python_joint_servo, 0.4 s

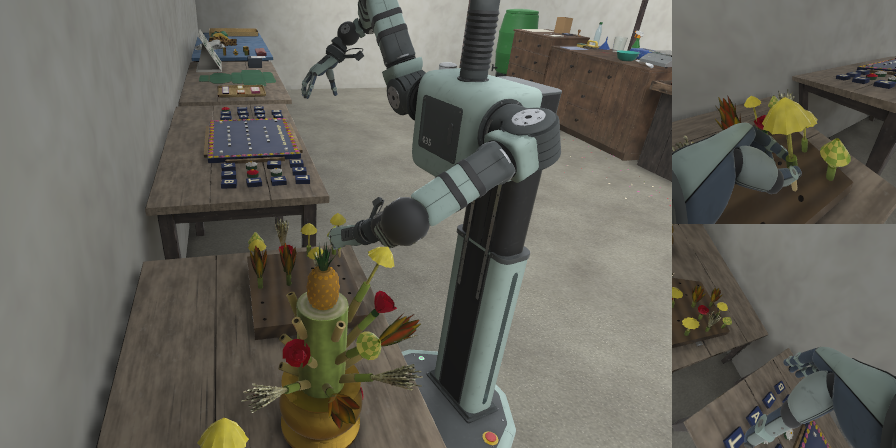R joints 168 23 -107 111 -73 -33 -55, 182 -547 1158, 0 0 -100, 100 0 0, 81, tips 13 -10 103, 18 89 104, 3 90 105, -11 90 102. L joints 67 2 48 105 -18 48 -44, 278 -189 832, -24 -65 -73, -94 35 -1, 1, tips 13 -31 104, 13 -51 105, 5 -37 56, -8 -34 51. Torso joints 796. Base. Camera 803 849 1513, -39 -79 -47, -90 43 3
right.servo_j([2.926, 0.405, -1.862, 1.942, -1.275, -0.580, -0.962])
right.gripper.move(0.081)
right.move_thumb(0.013, -0.010, 0.103)
right.move_index(0.018, 0.089, 0.104)
right.move_middle(0.003, 0.090, 0.105)
right.move_ring(-0.011, 0.090, 0.102)
left.servo_j([1.175, 0.030, 0.842, 1.833, -0.315, 0.831, -0.770])
left.gripper.move(0.001)
left.move_thumb(0.013, -0.031, 0.104)
left.move_index(0.013, -0.051, 0.105)
left.move_middle(0.005, -0.037, 0.056)
left.move_ring(-0.008, -0.034, 0.051)
torso.move(0.796)
base.move(0.000, 0.000, 0.000)

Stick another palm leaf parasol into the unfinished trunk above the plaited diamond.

right.servo_j([2.927, 0.405, -1.863, 1.941, -1.276, -0.581, -0.962])
left.servo_j([1.457, 0.325, 0.842, 2.146, -0.284, 0.632, -0.768])
left.gripper.move(0.000)
left.move_thumb(0.013, -0.039, 0.101)
left.move_index(0.014, -0.043, 0.102)
left.move_middle(0.005, -0.037, 0.054)
left.move_ring(-0.008, -0.034, 0.049)
